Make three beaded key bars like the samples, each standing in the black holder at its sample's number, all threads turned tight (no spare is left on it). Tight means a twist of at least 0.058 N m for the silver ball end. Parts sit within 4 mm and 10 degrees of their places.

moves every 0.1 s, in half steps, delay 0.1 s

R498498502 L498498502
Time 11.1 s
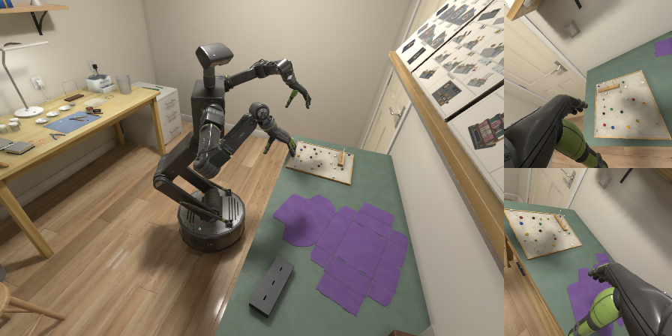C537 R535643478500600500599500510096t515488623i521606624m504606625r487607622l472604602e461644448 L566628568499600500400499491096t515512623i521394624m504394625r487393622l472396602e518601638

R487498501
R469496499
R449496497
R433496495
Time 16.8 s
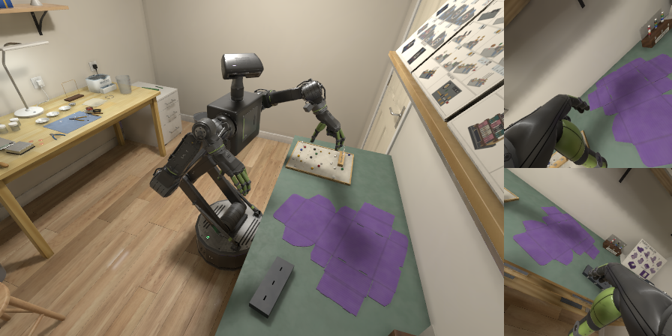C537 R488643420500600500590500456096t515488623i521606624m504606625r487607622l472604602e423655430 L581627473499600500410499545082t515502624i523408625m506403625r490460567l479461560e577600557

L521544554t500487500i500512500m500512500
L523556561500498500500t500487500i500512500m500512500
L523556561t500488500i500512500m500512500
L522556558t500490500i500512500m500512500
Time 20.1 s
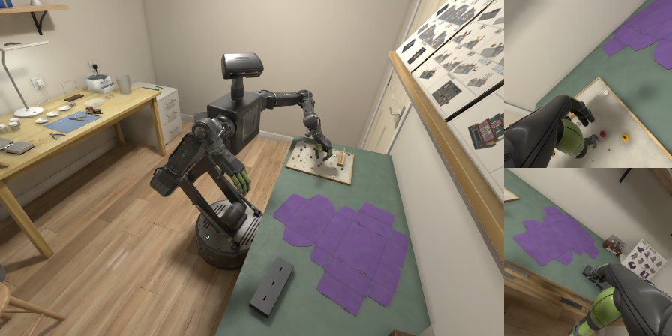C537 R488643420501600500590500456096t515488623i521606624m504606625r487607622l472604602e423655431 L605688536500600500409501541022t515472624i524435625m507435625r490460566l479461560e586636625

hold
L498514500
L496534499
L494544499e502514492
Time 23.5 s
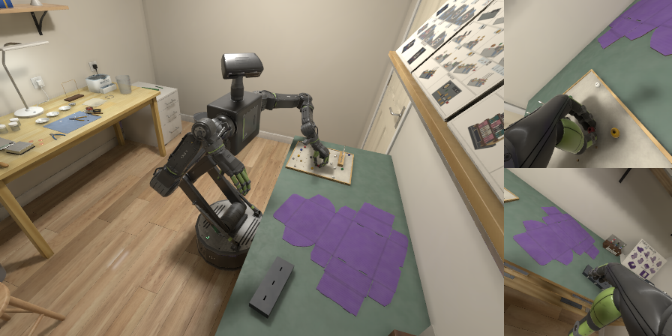C537 R488643420501600500590500456096t515488623i521606624m504606625r487607622l472604602e423655431 L605700536500600499409501541007t515467624i524445625m506443625r490460560l479460554e586641623

Ll500500498
L500498502
L500490502r500499498l500499499
L500474502
L500454502
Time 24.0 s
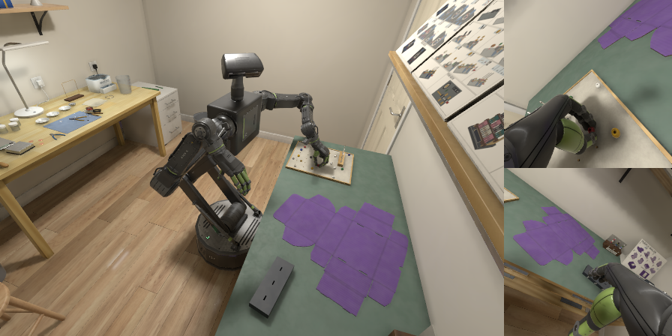C537 R488643420500600500590500456096t515488623i521606624m504606625r487607622l472604602e423655431 L605698536500600499409501541007t515467624i524445625m506443625r490459558l478460553e586640623

L510444510r500499499l500499499
L528442523
L549450537
L566462552e481474541
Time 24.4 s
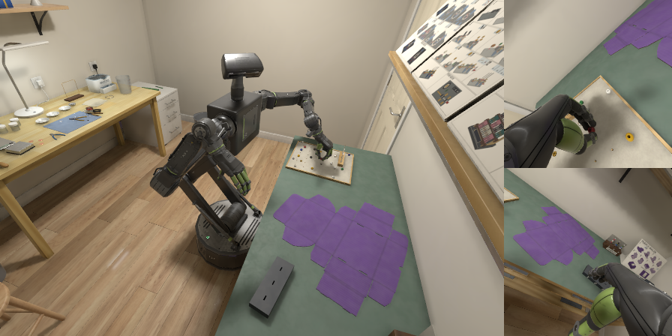C537 R488643420501600500590500456096t515488623i521606624m504606625r487607622l472604602e423655431 L610687540501600499409501541007t515467624i524445625m506443625r490458558l478459552e584635628

L577470560
L578472562
L577472560500500500500
L581472561
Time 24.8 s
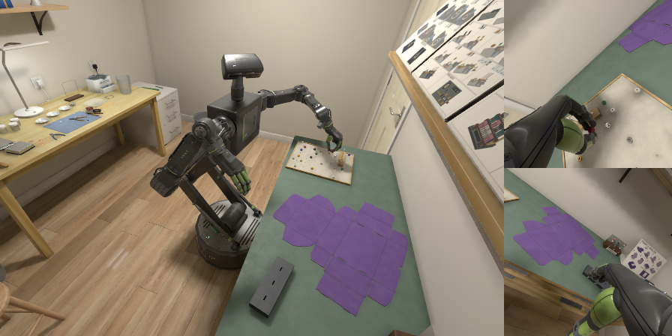C537 R488643421501600500590500456096t515488623i521606624m504606625r487607622l472604602e423655430 L629680554500600499409500541007t515467624i524445625m506443625r490458558l478459552e579632637

L579474560
L579472560
L568478552
L554490543502500500500
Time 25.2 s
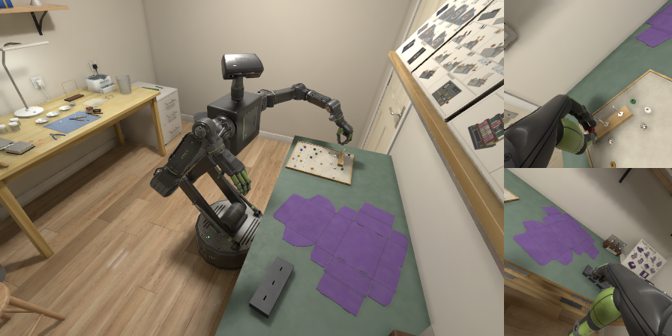C537 R488643421501600500590500456096t515488623i521606624m504606625r487607622l472604602e423656430 L643675564500600499409500541007t515467624i524445625m506443625r490458558l478459552e578632639

L535502528e500492498
L516512512e500496500
L505512505
hold
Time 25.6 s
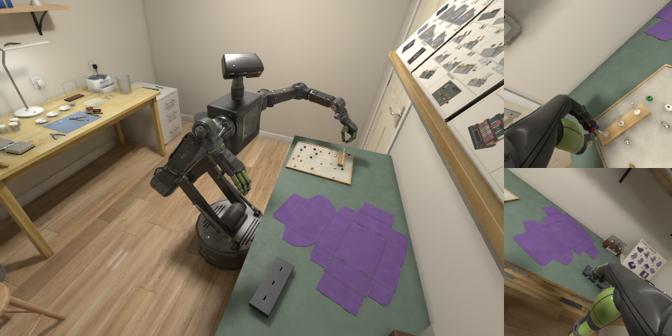C537 R489643421500600500590500456096t515488623i521606624m504606625r487607622l472604602e423656431 L648677568500600500409500542007t515467624i524445625m506443625r490458558l478459552e578631639

hold
hold
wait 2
L501508496m500505498r500499500
L504516493
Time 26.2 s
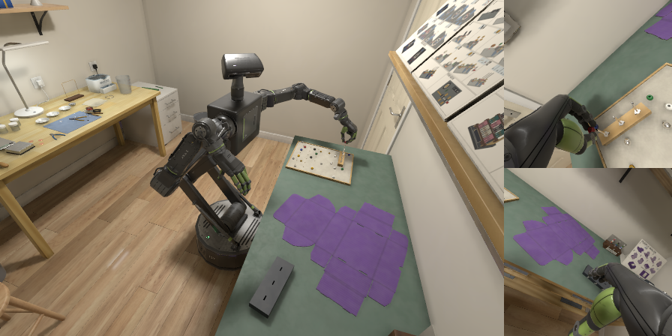C537 R488643421501600500590500456096t515488623i521606624m504606625r487607622l472604602e423655430 L648679568500600500409500541007t515467624i524445625m507443625r490458558l478459552e578632639

L504518493
L503514497
L500508500
hold
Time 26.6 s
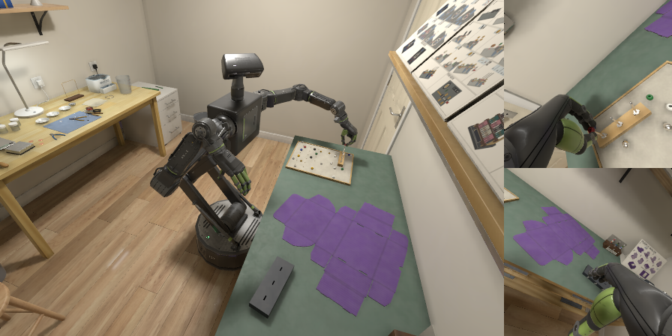C537 R489643421500600500590500456096t515488623i521606624m504606625r487607622l472604602e423655430 L649681567500600500409500541007t515467624i524445625m507443625r490458558l478459552e579633638

hold
hold
L500516502
L500534502
L500546500
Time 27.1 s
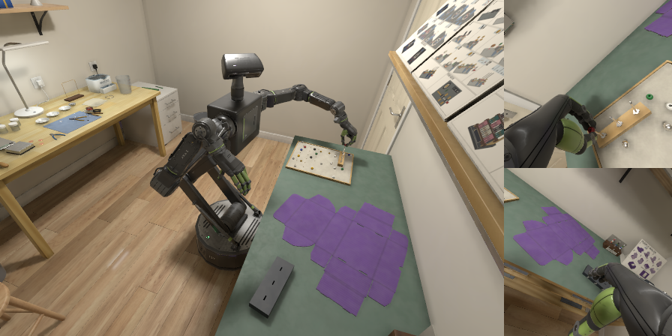C537 R488643420500600500590500456096t515488623i521606624m504606625r487607622l472604602e423655430 L649685567500600500409500541007t515467624i524445625m507443625r490458558l478459552e579634638

L500546500
L500538500
L500524502
L500510500
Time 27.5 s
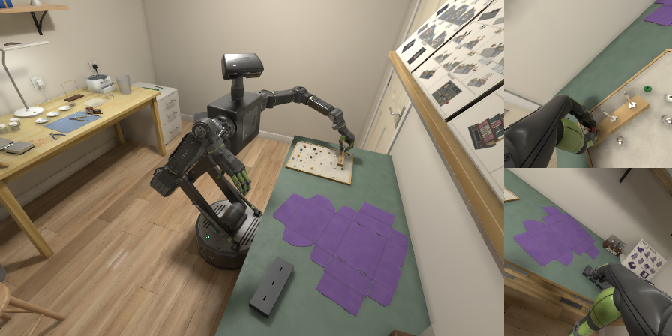C537 R489643421500600500590500456096t515488623i521606624m504606625r487607622l472604602e423655430 L649693567500600500409500541007t515467624i524445625m507443625r490458558l478459552e579636637

hold
hold
hold
hold
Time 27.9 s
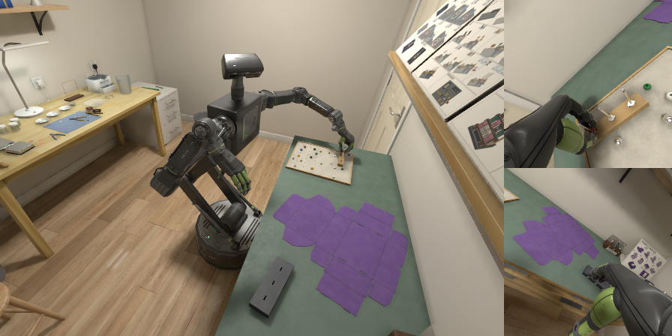C537 R489643421500600500590500456096t515488623i521606624m504606625r487607622l472604602e423655430 L649694567500600500409500541007t515467624i524445625m507443625r490458558l478459552e579637637

Lt501494499i500502499m499504498
Lt500498500i500501500m500501500
Lt500501500i500499500m500499500
Lt500503500i500497500m501497500
Lt500505500i500494500m500495500
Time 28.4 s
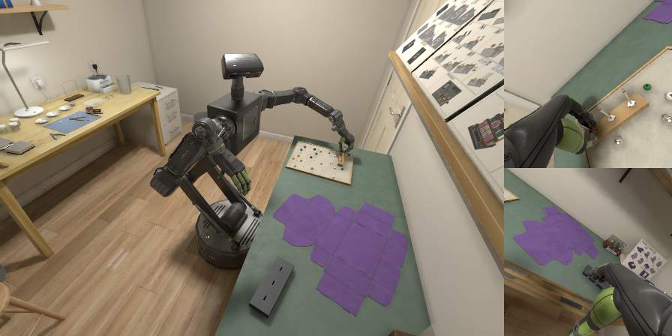C537 R489643421500600500590500456096t515488623i521606624m504606625r487607622l472604602e423655430 L649694567500600500409500541011t515469625i524444625m507442626r490458558l478459552e579637637

Lt500506499i500490500m500492499r500502503l500500502
Lt500502499m500494500r500502504l501503503
Lm500497500r500503504l500501503
L498496502t500499500r500502503
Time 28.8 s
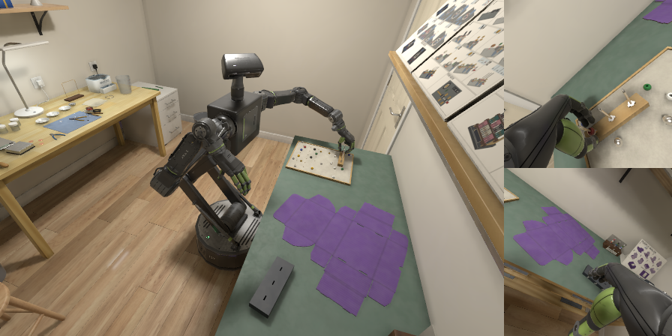C537 R489643421500600500590500456096t515488623i521606624m504606625r487607622l472604602e423655430 L649694567500600500409500541023t515473624i524435625m507434625r490460561l478461555e579637637

L498478502r500500502l500500502
L500454500r500500502
L497434495
L489426485500504500500r500500502l500500502
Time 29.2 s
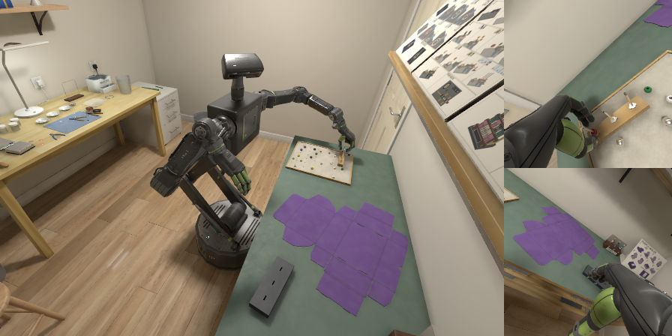C537 R489643421500600500590500456096t515488623i521606624m504606625r487607622l472604602e423655430 L648685567500600500409500541023t515472624i524434625m507434625r490461564l478461557e579634638

L475440464500520500500e506480493
Re498498502 L462464440500536500500r500499501e509484486
L455484425500544500500r500499501l501500501e515494477
L449496415500548502500e520502467
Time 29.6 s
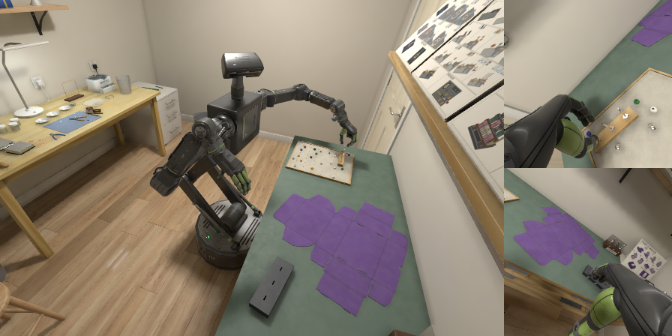C537 R488643421500600500590500456096t515488623i521606624m504606625r487607622l472604602e423655431 L643677557500600500418500557023t515472624i524434625m507434625r490460565l478460559e581632635

L450498413500548502500e520498464
L449504417500548500500
L458516431500542500500
L465532445500534500500
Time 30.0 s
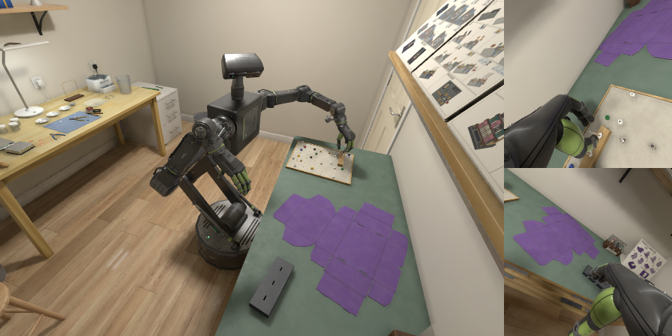C537 R488643420500600500590500456096t515488623i521606624m504606625r487607622l472604602e423655431 L631678538500600500445500584023t515472624i524434625m507434625r490460566l479461559e585632627

L479544467498520500500
L487546483
L495540495
L498528500
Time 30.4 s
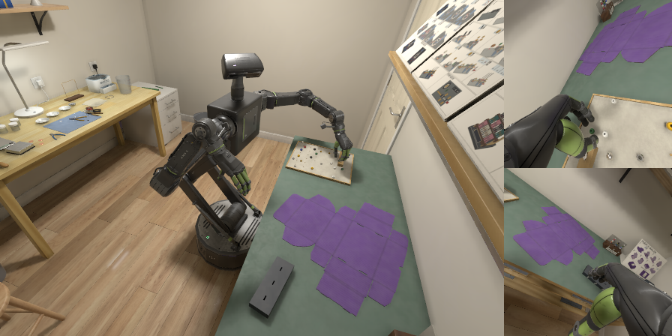C537 R489643420500600500590500456096t515488623i521606624m504606625r487607622l472604602e423655431 L628687532500600500453500588023t515472624i524434625m507434625r490460566l479461559e586636624

L500512500
hold
L500498502
hold
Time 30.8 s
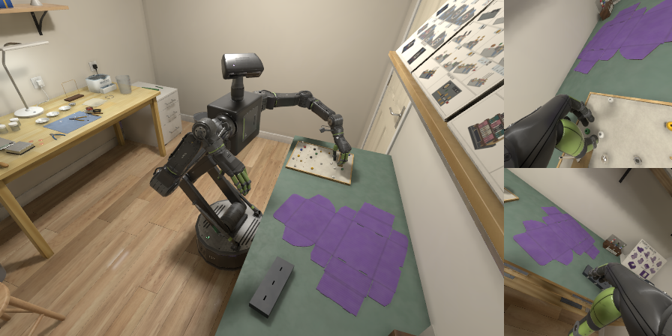C537 R489643420500600500590500456096t515488623i521606624m504606625r487607622l472604602e423655431 L628689532500600500453500588023t515472624i524434625m507434625r490460566l479461559e586637624

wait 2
L499518504
L499538506
L501546504
L502538502
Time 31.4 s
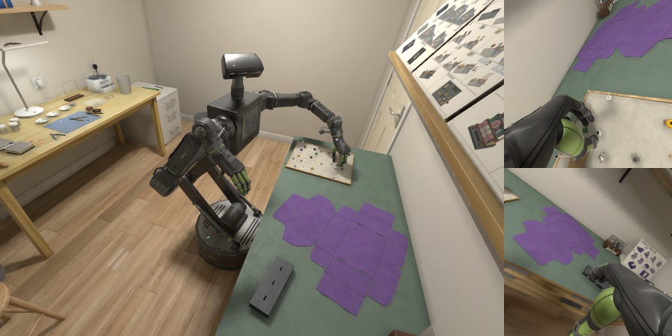C537 R488643420500600500590500456096t515488623i521606624m504606625r487607622l472604602e423655431 L628696533500600500453500588023t515472624i524434625m507434625r490460566l479461559e586640624

L500530502
L498522502
L500510502500500500500
L500502502
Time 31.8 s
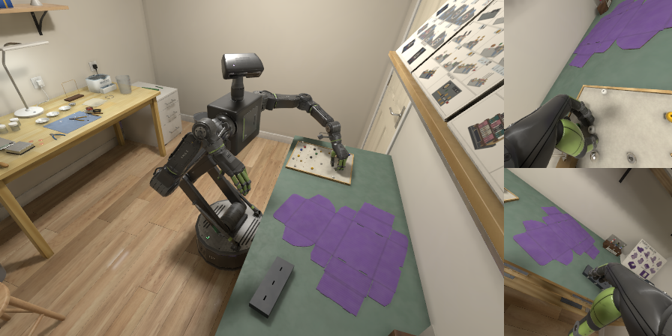C537 R488643420501600500590500456096t515488623i521606624m504606625r487607622l472604602e423655431 L628700533500600500453500588023t515472624i524434625m507434625r490460566l479461559e586642623

hold
hold
Lt500496500i500504500m500505500
hold
Lt500496500i500505500m500505500
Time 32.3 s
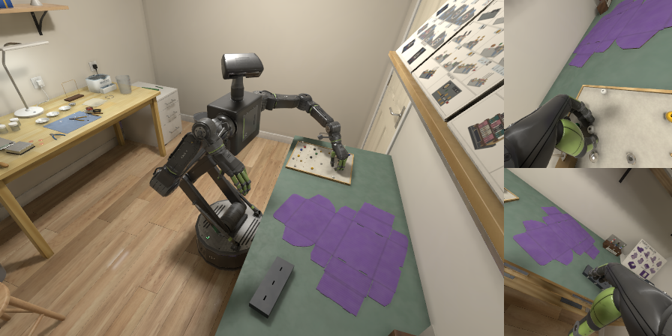C537 R488643420501600500590500456096t515488623i521606624m504606625r487607622l472604602e423655431 L628700533500600500453500588017t515470624i524438625m507439625r490460566l479461559e586642623

Lt500495500i500505500m500505500
Lt500495500i500505500m500505500
Lt500495500i500505500m500505500
Lt500499500i500505500m500501500
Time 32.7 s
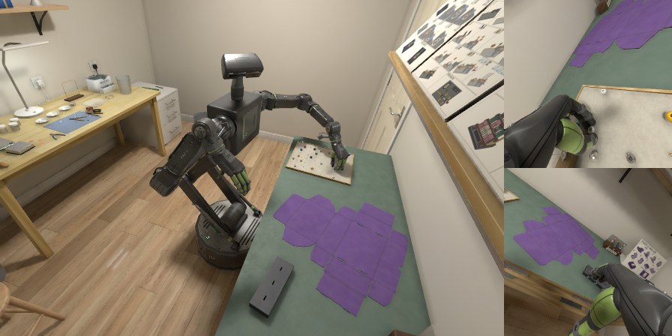C537 R488643420501600500590500456096t515488623i521606624m504606625r487607622l472604602e423655431 L628700533500600500453500588010t515468625i524443626m507443626r490460566l479461559e586642623

Li500505500
Lt500494498i499501499m499503498
Lt501489497i499502498m499505498r500500498l500500498
Lr500500497
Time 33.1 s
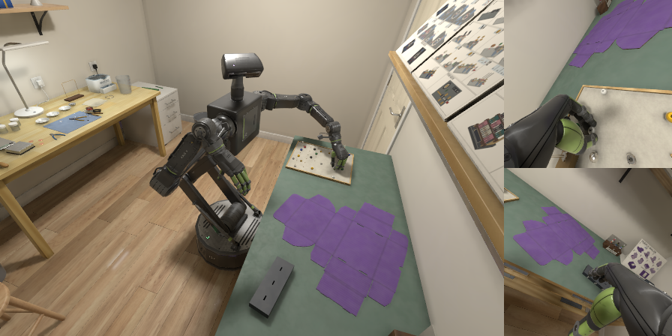C537 R488643420501600500590500456096t515488623i521606624m504606625r487607622l472604602e423655431 L628700533500600500453500588008t515468625i524444625m506444625r490460566l479460559e586642623

Li499503499l500500497
Lr500500497
Lr500500497l501499498
Lt500492498r500500497l501499498
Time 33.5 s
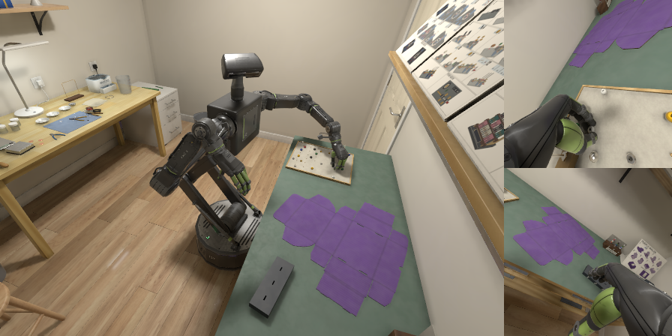C537 R488643420501600500590500456096t515488623i521606624m504606625r487607622l472604602e423655431 L628700533500600500453500588008t515467624i524444625m506444625r491460561l479460555e586642623

hold
L500498502r500499498l500500498
L500488502e502486498
L503472505e502480502
L510452512i499504499r499499498l500499499
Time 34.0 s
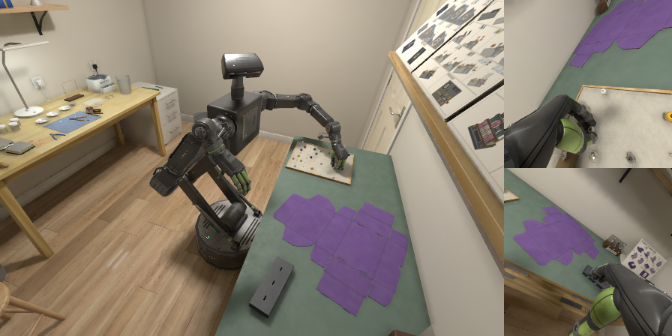C537 R489643420500600500590500456096t515488623i521606624m504606625r487607622l472604602e423655431 L628699533500600500453500588007t515466624i524444625m506444625r491459559l479460553e586640624

L521440525
L536426541
L541424546
L538432543
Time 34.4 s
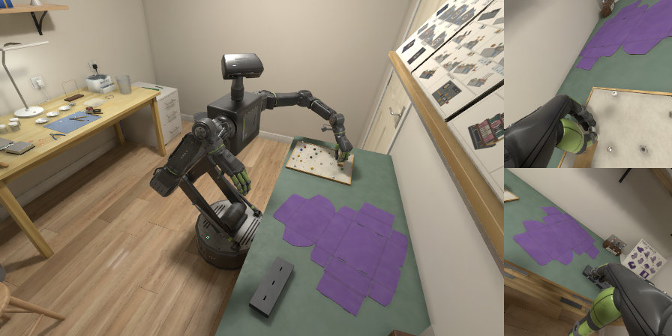C537 R488643420501600500590500456096t515488623i521606624m504606625r487607622l472604602e423655430 L633685539500600500453500588007t515466624i524444626m506444625r490458557l479459552e585635627

L528454533
L516478520
L508494510
hold
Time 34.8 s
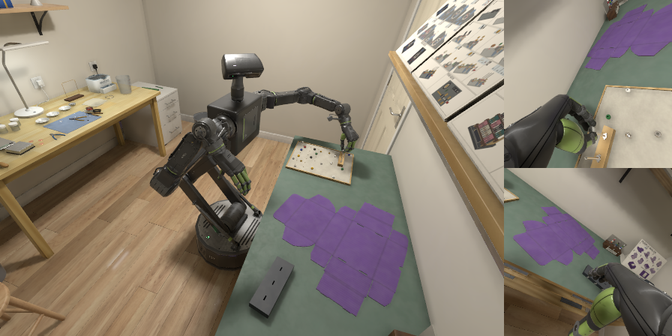C537 R489643420500600500590500456096t515488623i521606624m504606625r487607622l472604602e423655431 L639677545500600500453500588007t515466624i524444626m506444625r490458557l479459552e584634628

hold
hold
hold
Lt499492498r500499500
hold
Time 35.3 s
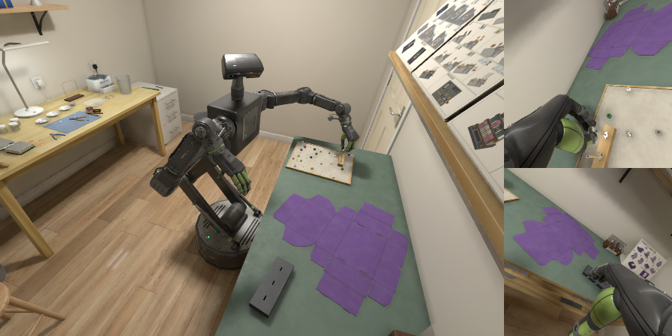C537 R489643420500600500590500456096t515488623i521606624m504606625r487607622l472604602e423655431 L639678545500600500453500588007t515466625i524444626m506444625r490458558l479459552e584634628

hold
L502508502
L503518503
L503520503
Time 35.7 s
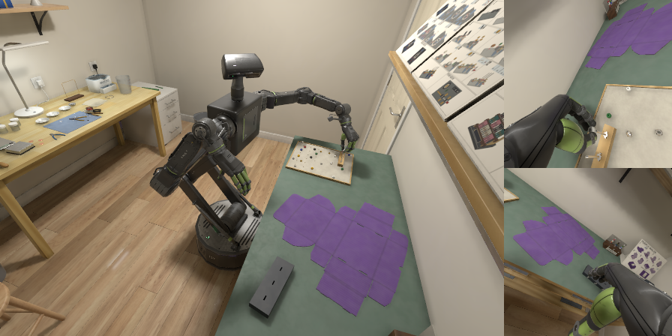C537 R488643420500600500590500456096t515488623i521606624m504606625r487607622l472604602e423655431 L639680545500600500453500588007t514466625i524444626m506444626r490458558l479459552e584634628

L502514502
L498508502
L498506502
hold
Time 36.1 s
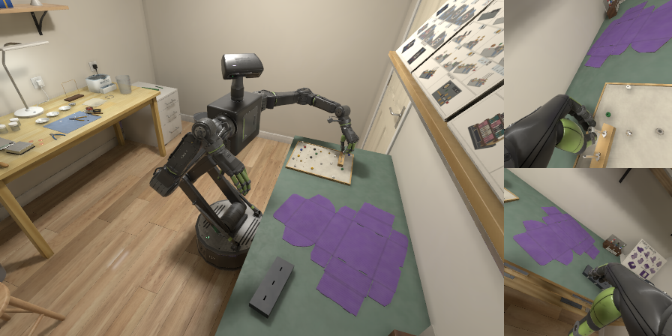C537 R488643420501600500590500456096t515488623i521606624m504606625r487607622l472604602e423655431 L639681545500600499453501588007t514467625i524445625m506444625r490458558l479459552e584635628

hold
L500498502
L500490502
L500484502
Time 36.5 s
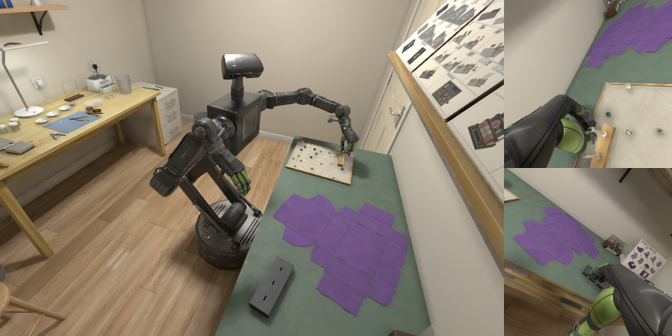C537 R489643420500600500590500456096t515488623i521606624m504606625r487607622l472604602e423655431 L640680545500600500453500588007t514467625i524445625m506444625r490458558l479459552e584635628

L500482500
hold
hold
L500498502
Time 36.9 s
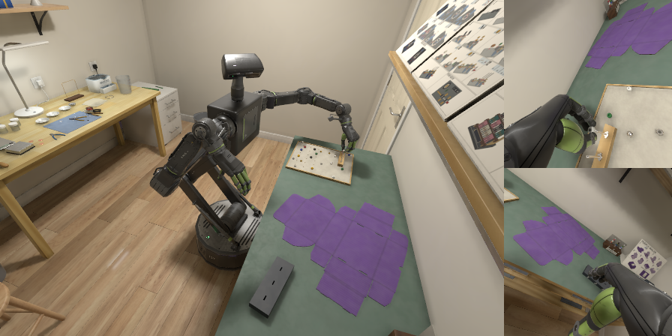C537 R489643420500600500590500456096t515488623i521606624m504606625r487607622l472604602e423655431 L640678545500600500453500588007t514467625i524445625m506444625r490458558l479459552e585634628

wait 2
L500506502
L500512502
L500516502
L500512502
L498506502
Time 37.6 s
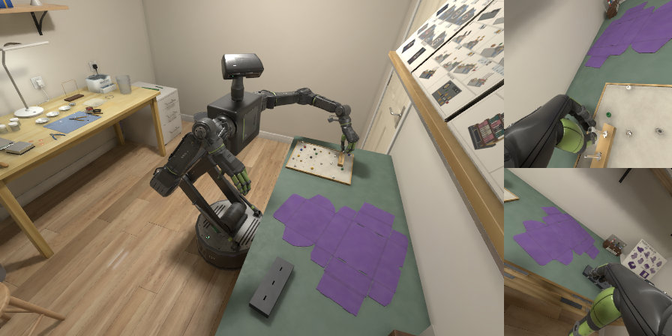C537 R489643420500600500590500456096t515488623i521606624m504606625r487607622l472604602e423655431 L640681545500600500453500588007t514467625i524445625m506444625r490458558l479459552e585635628

L498502502
hold
hold
L500516502e503498497
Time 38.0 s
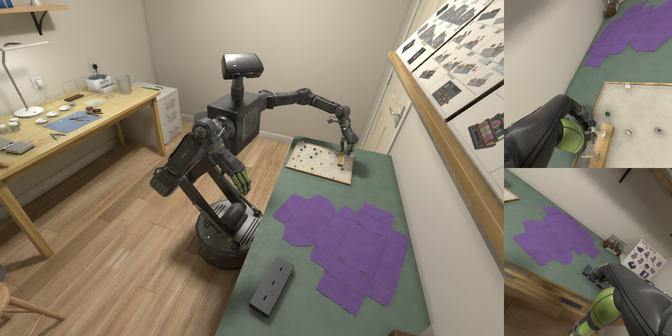C537 R489643420500600500590500456096t515488623i521606624m504606625r487607622l472604602e423655431 L639682545500600500453500588007t514467625i524445625m506444625r490458558l479459552e584635628

L500534502
L500544502
L500546502
L500536500
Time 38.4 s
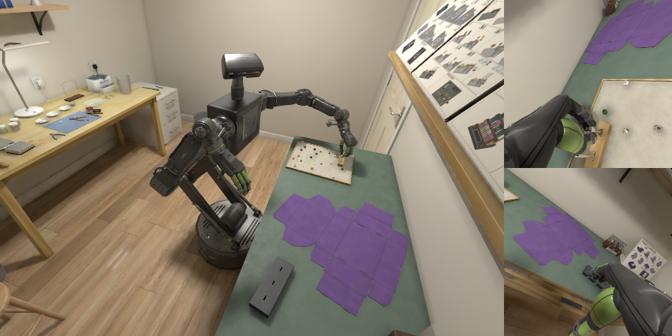C537 R489643420500600500590500456096t515488623i521606624m504606625r487607622l472604602e423655431 L639689545500600500453500588007t514467625i524445625m506444625r490458558l479459552e584638628

L500526500
L500512502
hold
L500498502
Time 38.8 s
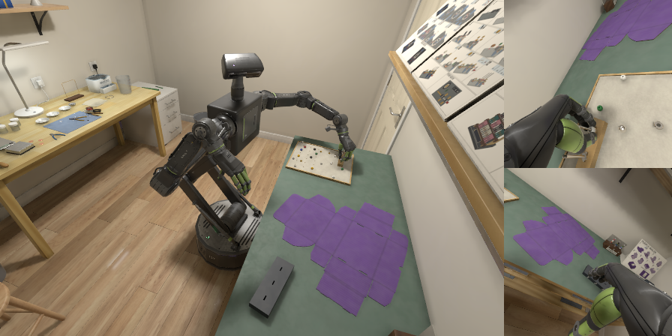C537 R489643420500600500590500456096t515488623i521606624m504606625r487607622l472604602e423655431 L639694545500600500453500588007t514467625i524444626m506444625r490458558l479459552e584639628

Li499505498m500503499
Lt500494498i499504498
Lt500498500i500501500m500501500
Lt500501500i500499500m500499500
